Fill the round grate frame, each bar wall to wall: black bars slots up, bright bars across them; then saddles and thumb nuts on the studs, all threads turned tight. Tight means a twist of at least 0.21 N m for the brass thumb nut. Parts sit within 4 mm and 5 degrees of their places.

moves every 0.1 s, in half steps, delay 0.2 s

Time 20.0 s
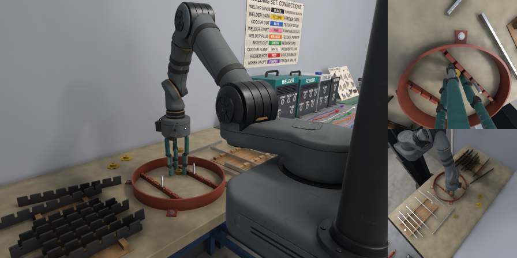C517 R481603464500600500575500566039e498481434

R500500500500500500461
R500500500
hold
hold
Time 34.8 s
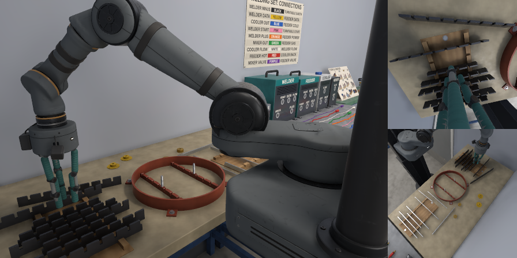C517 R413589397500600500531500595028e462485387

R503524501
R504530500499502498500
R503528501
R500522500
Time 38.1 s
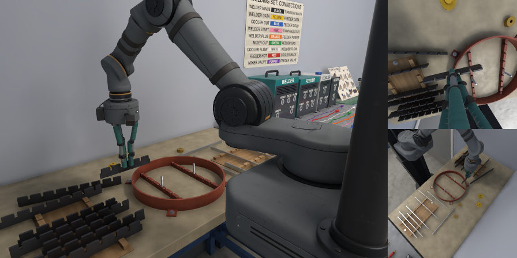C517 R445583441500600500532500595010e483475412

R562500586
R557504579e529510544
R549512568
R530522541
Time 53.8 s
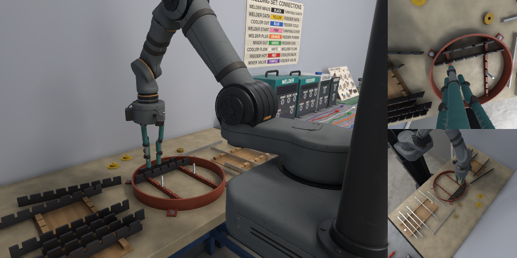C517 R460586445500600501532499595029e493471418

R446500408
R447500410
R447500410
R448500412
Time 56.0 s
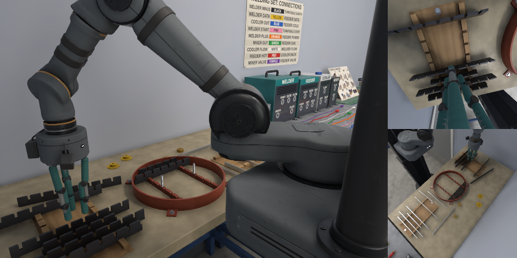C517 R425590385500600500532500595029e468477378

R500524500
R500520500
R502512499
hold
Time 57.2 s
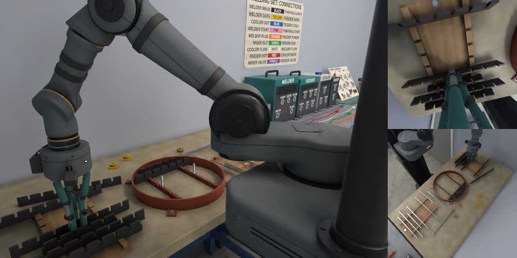C517 R425598384499600500532500595012e464481379

hold
hold
hold
R500476500
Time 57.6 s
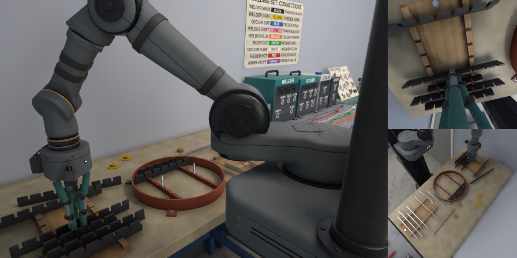C517 R425598384499600500532500595011e464481379

R502450504
R512430516
R524426533
R542454557
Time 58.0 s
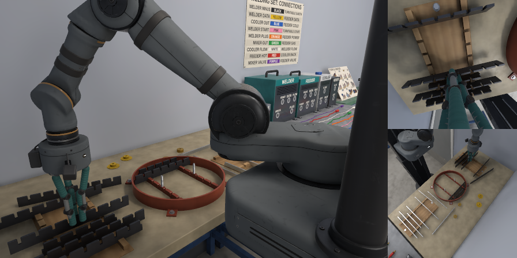C517 R425593385499600500532500595011e467478378

R557486579
R563498588
R563498588499500498500
R564498585
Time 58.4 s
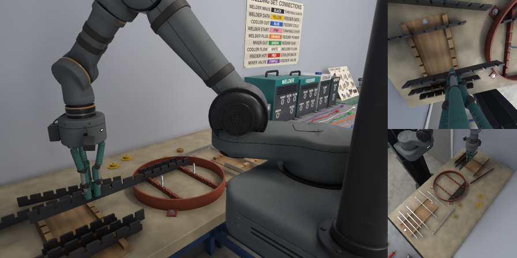C517 R434583397499600500532500595011e477470385

R564498585
R562498586
R562498586
R564498585
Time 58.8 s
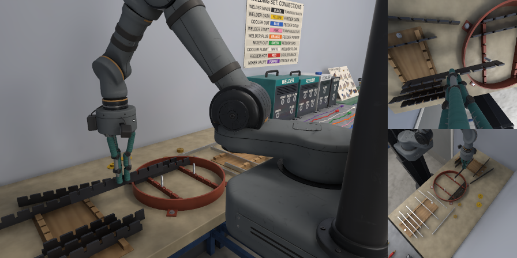C517 R448583416499600500532501595011e486468398

R564498585
R562498586
R561500584
R559504579
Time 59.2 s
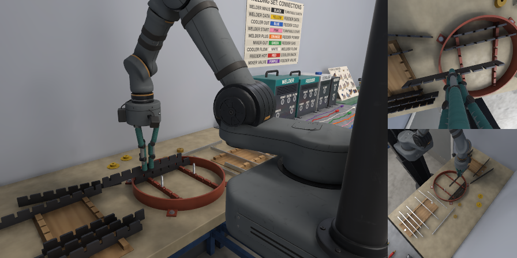C517 R462583435499600500531500595011e494467410

R550510569
R532522545
R513530518
R502518504
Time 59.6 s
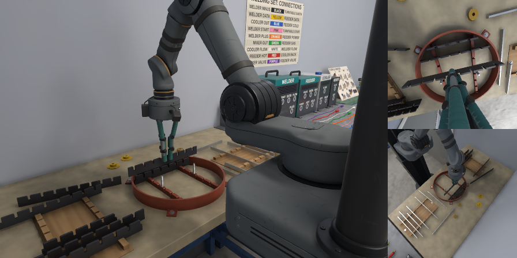C517 R475585453500600499532501595011e502468422

hold
hold
hold
R500500500
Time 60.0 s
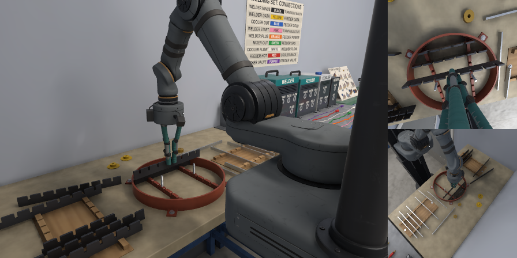C517 R476589455500600500532500595011e501471425

hold
hold
hold
R500500500
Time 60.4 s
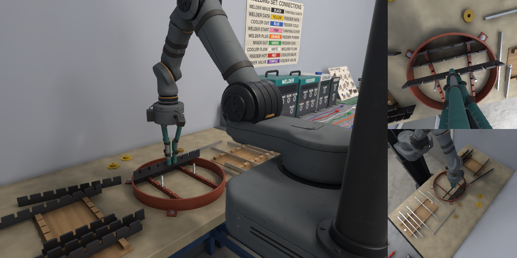C517 R476589455500600500532500595011e501471426

R501504497
R501506497
R503508496
R503508496
R502508499
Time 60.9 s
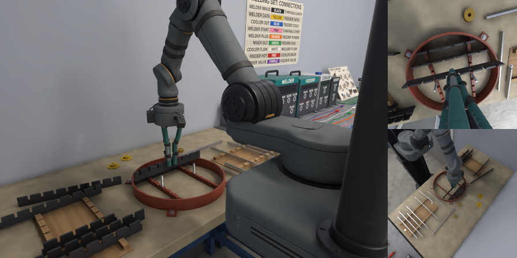C517 R476590455500600500532500595011e501471426

R498508501
R497508504
R497508504
R499508503
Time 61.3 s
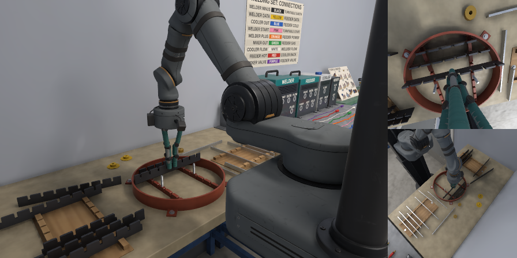C517 R477593455500600500532500595011e500472427

R499506503
R499506503
R498508501
R498510501
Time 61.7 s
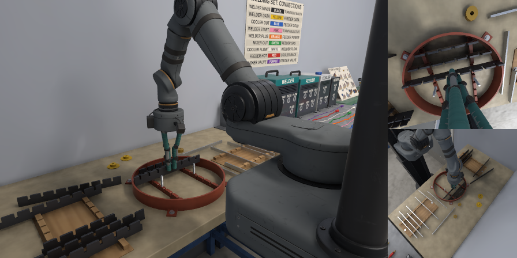C517 R476595456500600500532500595011e499474428

R500508500
R500508500
R500510500
R500510500
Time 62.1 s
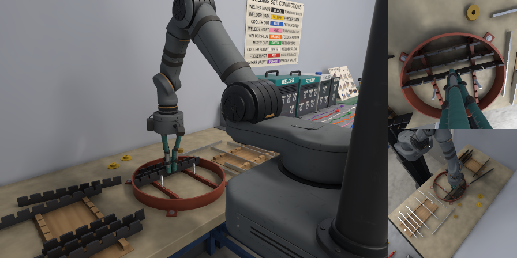C517 R476597456500600500532500595011e498475429

R500508500
hold
hold
R498500501
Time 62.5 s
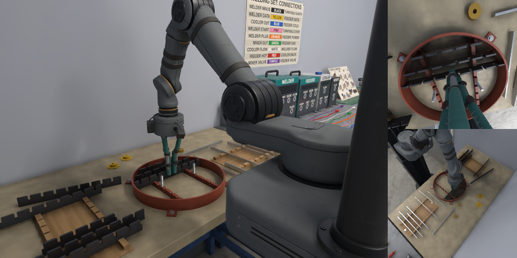C517 R476599456500600500532500595011e497476430

hold
hold
hold
R500498500
hold
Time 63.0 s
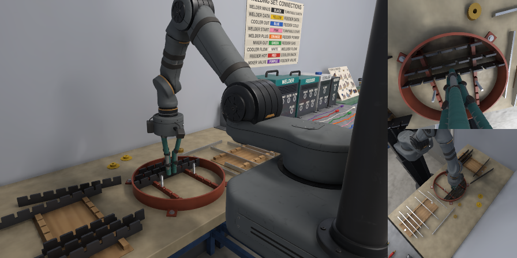C517 R476599456500600500532500595011e497476430

hold
hold
R500500500500500500515
hold
hold
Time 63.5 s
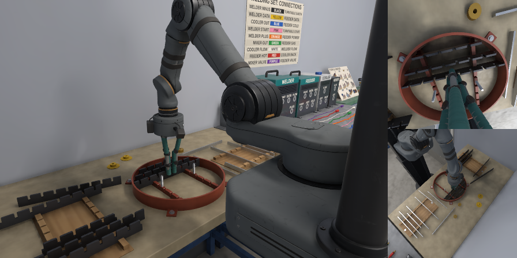C517 R476599456500600500532500595011e497476430

hold
hold
hold
R500488500
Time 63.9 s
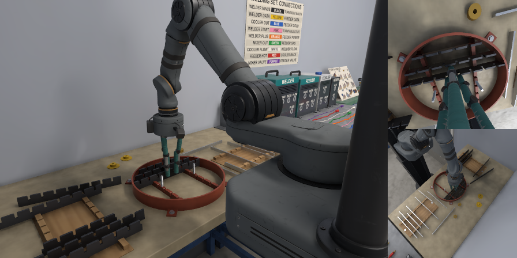C517 R476599456500600500532500595026e497476430

R500472500
R502458499
R502452499
R500458500
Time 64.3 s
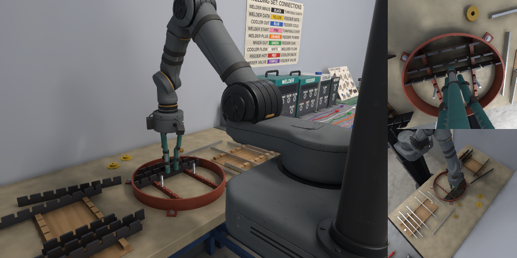C517 R476595456500600500532500595026e498474429

R500472500
R500486500
hold
hold
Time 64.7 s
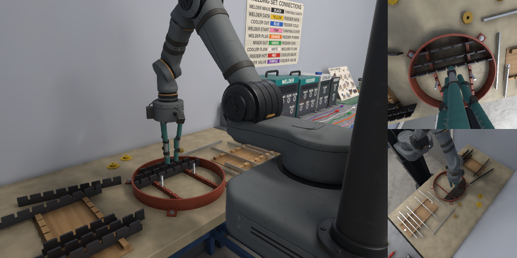C517 R476586456500600500532500595026e502470425

hold
B500505500
B500517500
B500532500
R493500494 B500542501
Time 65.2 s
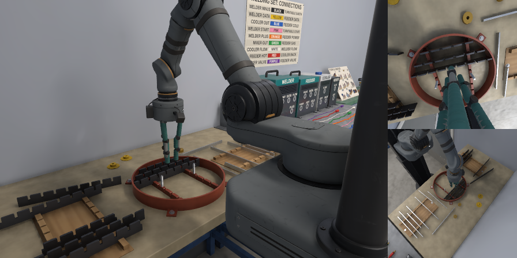C517 R476586455500600500532500595026e501470424

B500542501
B500531500
B500514500
hold
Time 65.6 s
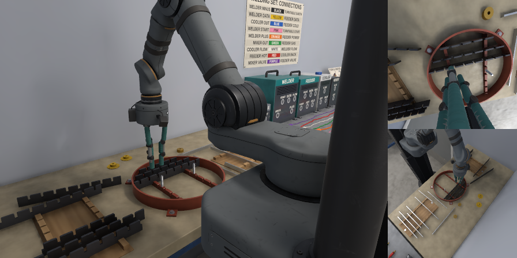C517 R462586444500600500531500595026e489470413

hold
hold
hold
hold
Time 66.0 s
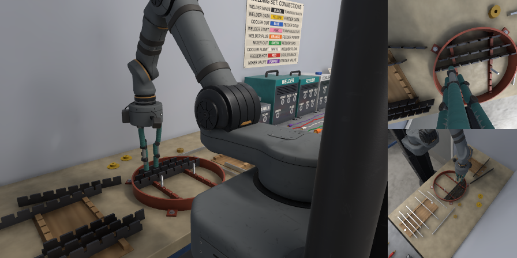C517 R461586442500600500532500595026e486470411

hold
hold
hold
R478500495500502500503
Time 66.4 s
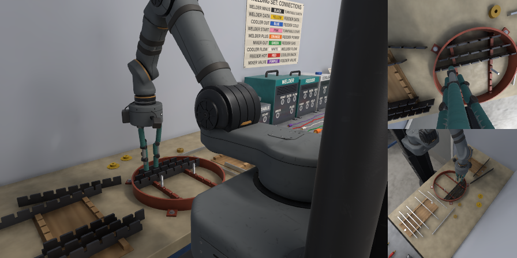C517 R461586442500600500532500595026e486470411

R453500489500506500500
R426500484500510500500
R407500480500512500500
R399500479500512500500
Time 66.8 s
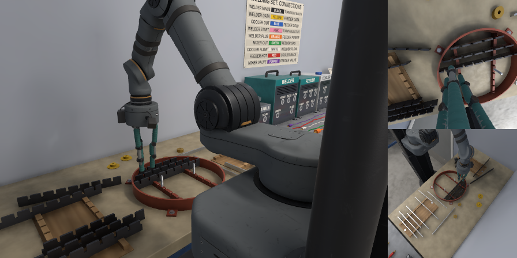C517 R456586441500600500533500594029e483471410

R399500479502512499500
R399500479503512501500
R399502477501512502500
R399502477501512502500
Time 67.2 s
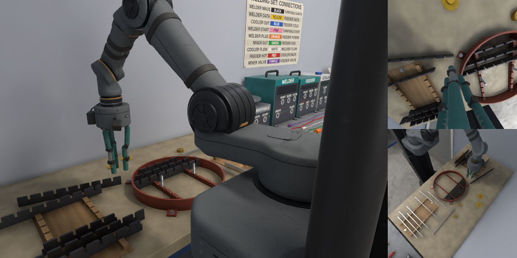C517 R434586436501600500542500591029e470477407

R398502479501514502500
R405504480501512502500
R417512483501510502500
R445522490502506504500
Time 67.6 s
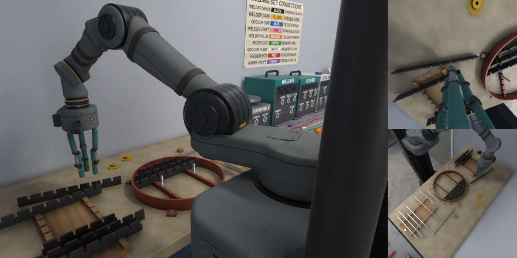C517 R412586431501600500551500586029e457489403

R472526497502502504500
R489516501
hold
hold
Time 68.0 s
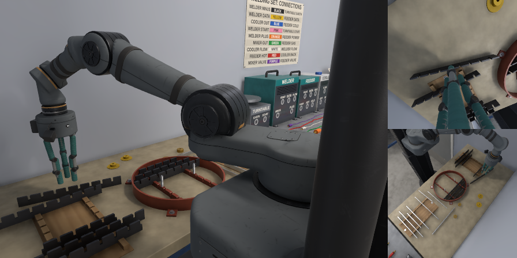C517 R400591428501600500556499583029e449501402

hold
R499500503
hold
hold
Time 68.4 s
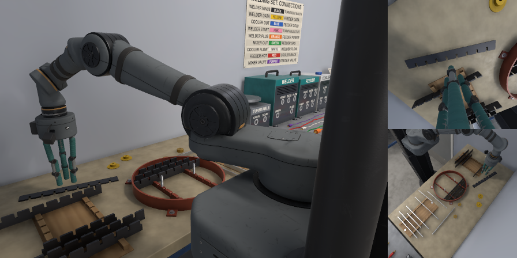C517 R399591428500600500555500583029e449501402

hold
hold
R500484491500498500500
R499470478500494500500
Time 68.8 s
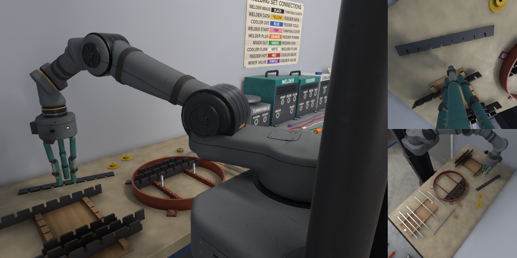C517 R399591428500600500555500583029e449501402

R496474449500484500500
R494486426500476500500
R493496419500474500500
R496504429499476498500
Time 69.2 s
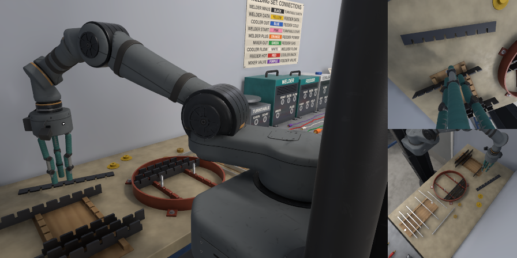C517 R398587420500600500548500588029e449496398

R498512453499484498500
R499518474500490500500
R499512489
R500504496
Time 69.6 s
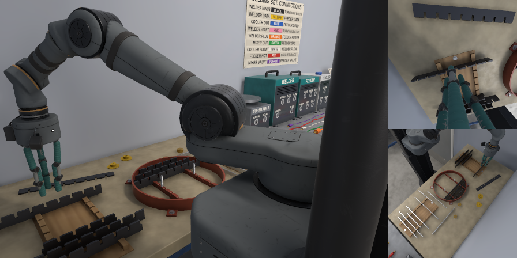C517 R397588407500600501534499594029e448491389

hold
hold
hold
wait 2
R503512501
